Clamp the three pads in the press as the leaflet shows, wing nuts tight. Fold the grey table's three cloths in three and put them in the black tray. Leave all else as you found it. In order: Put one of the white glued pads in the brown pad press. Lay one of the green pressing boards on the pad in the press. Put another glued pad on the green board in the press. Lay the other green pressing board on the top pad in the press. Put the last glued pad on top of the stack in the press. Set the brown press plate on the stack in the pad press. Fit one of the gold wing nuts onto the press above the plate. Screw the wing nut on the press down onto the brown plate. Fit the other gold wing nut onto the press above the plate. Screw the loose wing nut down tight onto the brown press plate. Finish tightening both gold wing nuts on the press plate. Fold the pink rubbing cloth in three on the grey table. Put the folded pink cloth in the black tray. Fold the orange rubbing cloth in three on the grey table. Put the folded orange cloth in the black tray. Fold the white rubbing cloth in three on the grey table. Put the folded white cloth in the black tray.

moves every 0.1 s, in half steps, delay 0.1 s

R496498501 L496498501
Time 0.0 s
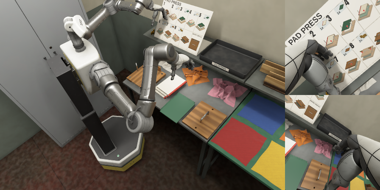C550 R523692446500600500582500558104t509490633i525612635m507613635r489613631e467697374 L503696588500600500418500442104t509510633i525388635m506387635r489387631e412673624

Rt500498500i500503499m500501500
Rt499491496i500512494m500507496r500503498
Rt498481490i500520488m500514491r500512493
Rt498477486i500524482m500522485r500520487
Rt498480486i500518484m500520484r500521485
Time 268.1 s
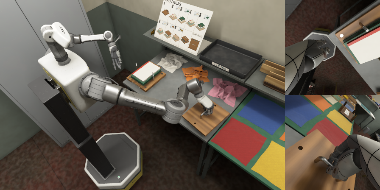C550 R569790446500600500571500429005t517540634i524562635m506560635r489559632e508707392 L421758562560530426539408494020t530395601i529346607m506372633r481344605e315710584

R492450509497484506500t500531486i498483493
R487442514497480506500t500531486
R480440521497476506500t499531486
R471444528497474506500t499530486e509466497
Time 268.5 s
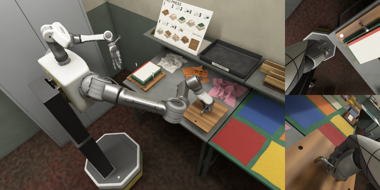C550 R568781449496600497579501439005t517540634i524562635m506561635r489559632e509702389 L421758562560530426539408494020t530395601i529346607m506372633r481344605e315710584

R465450537497472504500t499530486m500489494 Li500499498
R458456546498472502500t499530486r500494497
R451464551500474502500t499530486
R449466552500474502500t499530486
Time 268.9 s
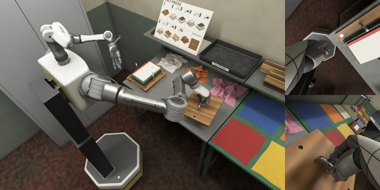C550 R560773457495600495590502456005t517540634i524561635m508560635r489559632e510697389 L421758562560530426539408494019t530395601i528348608m506372633r481344605e315710584

R448468554500472500500t499530486r500495498
R448470554500472500500t499530486r500496498e507494521
R446472554500472502500t499530486e507494521
R448474554500472502500t499530486e506498523
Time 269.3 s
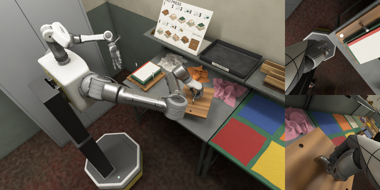C550 R550768468496600493597502474005t517540634i524561635m508561635r488558631e511696392 L421758562560530426539408494019t530395601i528348609m506372633r481344605e315710584

R448478554500472500500t498530486e504504523
R449484552502472500500t498530486i498484493m498488494e504506527
R449486552502472500500t498530486e504506527
R449490552500474502500t498530486r500497499e505508533
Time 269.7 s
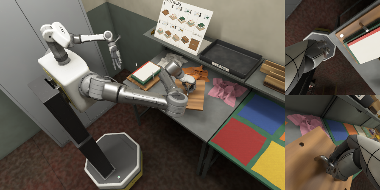C550 R540765479498600493600502494004t517540634i524561635m507561635r488558631e511697396 L421758562560530426539408494019t530395601i528348609m506372633r481344605e315710584

R449492552500474500500t498530486e504508535
R449492552500472500500t498530486e503508533
R449492552502472500500t498529486e502508535
R449492550500472500500t497529486e502508535
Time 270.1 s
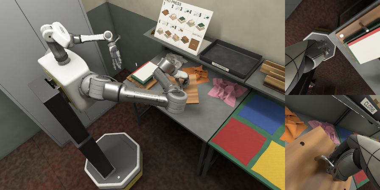C550 R530764490499600492599502514004t517541634i524561635m506561635r488558631e512699402 L421758562560530426539408494019t530395601i528348609m506372633r481344605e315710584

R449492552500472500500t497529486e502510539
R449490552500472500500t497529487e500512538
R448492554502472502500t497529487e499510540
R448492554502474502500t497529487e499508544
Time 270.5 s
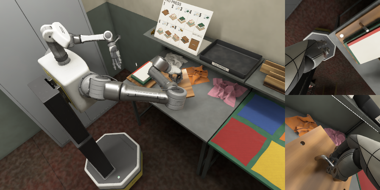C550 R521764500500600492595502531004t517541633i524561635m506561635r488558631e512701408 L421758562560530426539408494019t530395601i528348609m506372633r481344605e315710584

R446492556502474500500t497529487m499487493e498508548
R443492559500474500500t497529487e497508554
R441494559500476500500t496529487i498485494m500487493e495510556
R443492559502476500500t496529487e493508556
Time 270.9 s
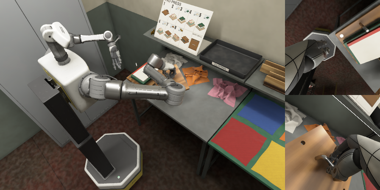C550 R508764514501600492586503550004t517541633i524561635m505560635r488558631e511703420 L421758562560530426539408494019t530395601i528348609m506372633r481344605e315710584

R444494557502476500500t496529487e491508555
R444494557502476500500t496529487e490506557
R444494557500478500500t496529486i498486494e488506559
R444494557500478500500t496529486e486506558
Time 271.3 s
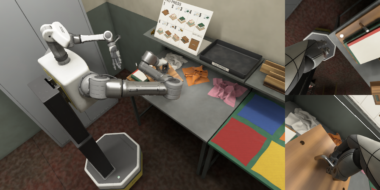C550 R497764526503600493577503564004t517541633i525560635m507560635r488558631e509705432 L421759562560530426539408494019t530395601i528348609m506372633r481344605e315710584

R444492557502478500500t496529487i497487495e484504558
R444494557502480500500t496529487i497488495e482504560
R446492558502484500500t496529487e479504563
R444496557502488500500t495528487i498487494r500497499e475506567
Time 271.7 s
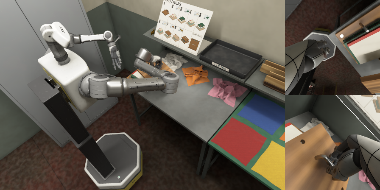C550 R485764539504600493566503575003t517541633i525560635m507560635r488558631e505706444 L421758562560530426538408494019t530395601i528348609m506372633r481344605e315710584

R444496557502492500500t495528487e470506568
R446496558t495529487i497488495e464508569
R446494558t495529487i497489496e462508569
R450496554t495528487e461506564
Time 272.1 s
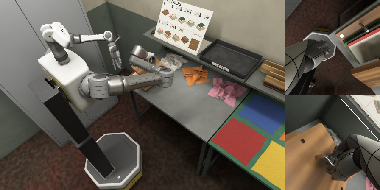C550 R474764552504600493563503578003t517541633i525559634m507560635r488558631e498707458 L421758562560530426538408494019t530395601i528348609m506372633r481344605e315710584

R453496549t495528487i498488495e461504560
R458496544t495527487i498486494e463504553
R463498536t494527487i498487494e466504545
R468500531t494527487i498488495r500497499e469504537
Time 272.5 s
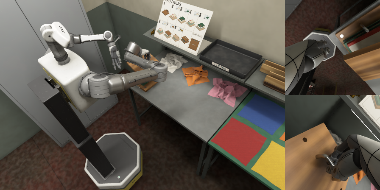C550 R465765562504600493563503578002t517542633i525559635m507560635r488557631e491708468 L421759562560530426538408494019t530395601i528348609m506372633r481344605e315710584

R474502524t494527488i498489496m498487493e475502530
R484506513t494527488e483504519
R493508503t494527487r501497499
R498504498t494527488i497488495
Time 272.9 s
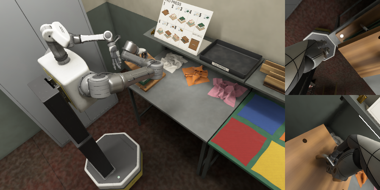C550 R461767567504600493563503578002t517542633i526560635m506560635r488557631e488709472 L421759562560530426538408494019t530395601i528348609m506372633r481344605e315710584

R501498496t494527488
Rt493526488
Rt493526488r500496498
Rt493526488i498488495
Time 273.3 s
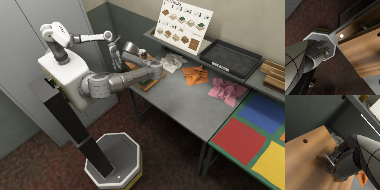C550 R460768567504600494563503578000t517543633i525559635m506558634r489557631e487710472 L421758562560530426538408494019t530395601i528348609m506372633r481344605e315710584

Rt493526488i498487495m500488494
R501494496t493526488i498488495
R501494494t492524489
Rt491521490m500493496r500496498
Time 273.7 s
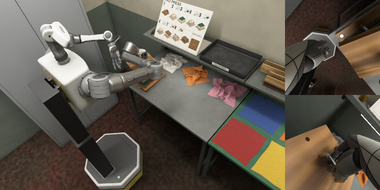C550 R461768567504600494563502578000t518547632i525557634m506554633r489557630e487710472 L421759562560530426538408494019t530395601i528348609m506372633r481344605e315710584

Rt491521490
Rt491521490
Rt491521490m499494497
R498494498498500498500t491521490
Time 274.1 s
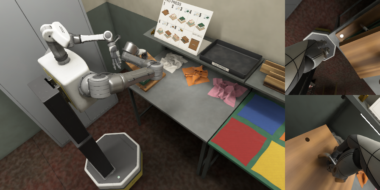C550 R461768567504600494563502578000t518547632i525557634m507554632r488556630e487710472 L421758562560530426538408494019t530395601i528348609m506372633r481344605e315710584

R498496498496498497500t490521490
R498496498496496497500t490521490
R500498498495494495500t490521490
R498498498493492495500t490522490
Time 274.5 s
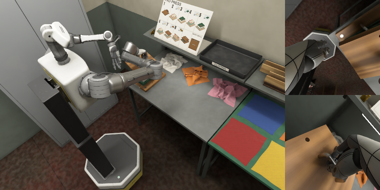C550 R461769567506599492561503579000t518547632i525557634m506553633r488556630e487709473 L421759562560530426538408494019t530395601i528348609m506372633r481344605e315710584

R498498498493492495500t490522490
R496498497493492495500t490522490r500496498
R496500497491494494500t490521490
R496500497493494495500t490521490
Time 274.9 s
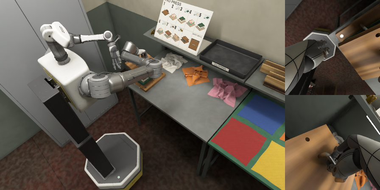C550 R460770567510599486557506582000t518547632i525557634m506554633r488556630e485708475 L421759562560530426538408494019t530395601i528348609m506372633r481344605e315710584

R498498498493494495500t490521490
R498496498495494495500t490522490i497489496
R498496498495494495500t490522490
R498498498t490521490
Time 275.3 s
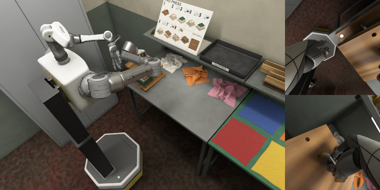C550 R460771567514597482554508584000t518547632i525557634m506554633r488556630e484707477 L421759562560530426538408494019t530395601i528348609m506372633r481344605e315710584

R498496498496498497500t490522489i498487494
R498496498t490522489
Rt490522490i498488495r501495498
R499494496500498500500t490522489i497490496
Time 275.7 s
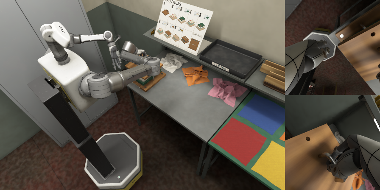C550 R460771567516597480553509585000t518547632i526556634m506554633r488557630e483707478 L421759562560530426538408494019t530395601i528348609m506372633r481344605e315710584

Rt490522489
Rt490522489r500494497
R498496498500500498500t490521490i497488495
R498500498499500496500t490521490
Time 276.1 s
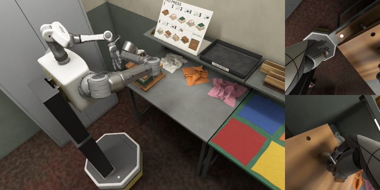C550 R460771567516597480552509585000t518547632i525557634m506553633r489556630e484707478 L421758562560530426538408494019t530395601i528348609m506372633r481344605e315710584

R498504498497502495500t490521489i498487494
R498504498496502497500t490522489i498486494m500495497
R499502496496500497500t490522489i498487494
R499500496497500495500t490522490i497489496
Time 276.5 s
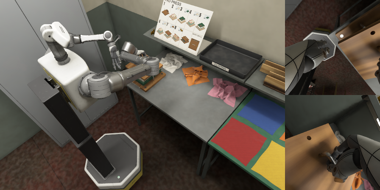C550 R460773567518596478553510584000t518547632i525556634m506553633r489556630e482707479 L421759562560530426538408494019t530395601i528348609m506372633r481344605e315710584

R499498496t490522490m499496498
Rt490522490i498488495
Rt490522490i498486494
Rt490522489i497487494m500494497
